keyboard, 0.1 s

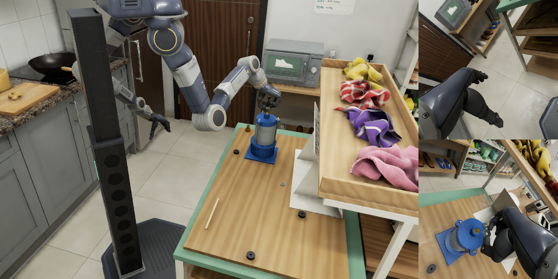R 265 591 1197, 0 100 -1, 97 1 23, 7, tips 18 31 107, 18 61 108, 7 45 65, -10 42 58, -22 42 52. L -251 858 1421, 0 100 0, -72 0 -70, 96, tips 15 12 123, 21 -106 124, 4 -106 125, -13 -107 122, -28 -104 102. Base. Camera 1655, 1 53 85, 100 -2 0

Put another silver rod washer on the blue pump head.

R> a2 f1 w17 x7
